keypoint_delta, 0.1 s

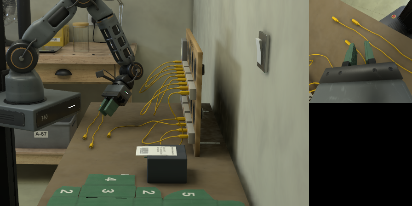R -173 493 1822, -46 67 -58, -68 15 72, 23. Base. Camera 568, 0 25 97, 100 -1 0

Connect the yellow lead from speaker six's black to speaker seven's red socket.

R488508519552482470533478444 B500500500
